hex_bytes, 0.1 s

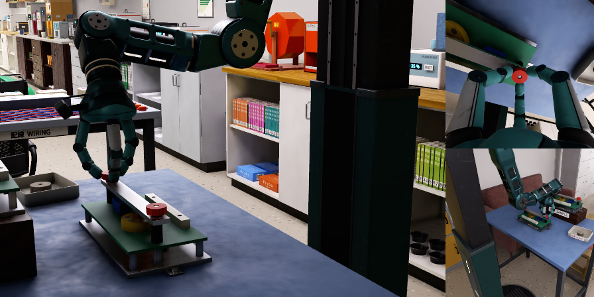R -196 267 1043, 1 100 1, -37 0 93, 28, tips 0 -23 152, 20 11 152, -18 10 151. Base. Camera 1202, 0 21 98, 100 1 0

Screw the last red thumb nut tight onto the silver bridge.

800800800800800800F088008148007E37F18008127F07FE800800800
